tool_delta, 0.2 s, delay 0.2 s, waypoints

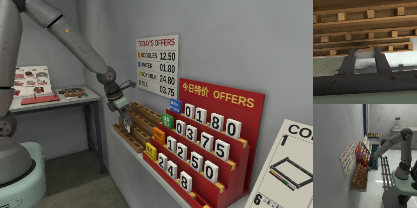R -133 310 784, 29 94 18, 54 0 -84, 35. Base. Camera 408, 0 28 96, 100 0 0

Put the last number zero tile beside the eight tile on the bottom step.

R512588467499500501491 B500500500
